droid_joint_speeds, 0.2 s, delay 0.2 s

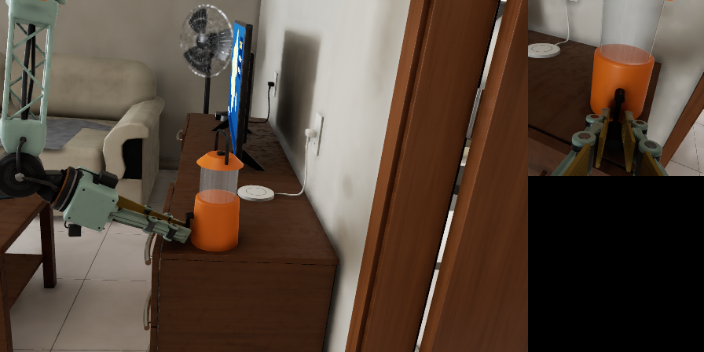R joints -70 75 116 50 -71 10, 518 641 36, 86 26 -44, 29 -96 0, 21. Torso joints 166. Camera 575 -318 505, 12 94 -32, 99 -10 10

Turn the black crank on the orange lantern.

[0.07, 0.02, 0.10, -0.37, -0.16, 0.73, 0.91, 0.000]
